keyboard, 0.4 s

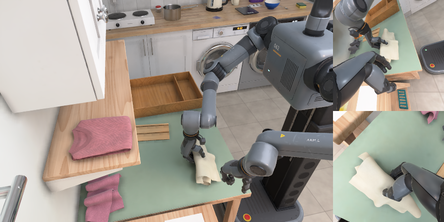R 108 828 662, 62 78 11, -77 63 -14, 13, tips 17 32 124, 25 62 124, 6 61 124, -14 59 122. L 215 736 465, 12 98 -17, 57 -21 -80, 43, tips 17 -17 124, 26 -77 125, 6 -76 125, -13 -40 67. Base. Camera 1699, -3 64 77, 100 5 0

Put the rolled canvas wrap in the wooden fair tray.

R> d2 r9 k1 j5 x13 thumb 1 6 -2 index -1 -3 -1 middle 0 -1 0 ring 0 -1 0 L> x1
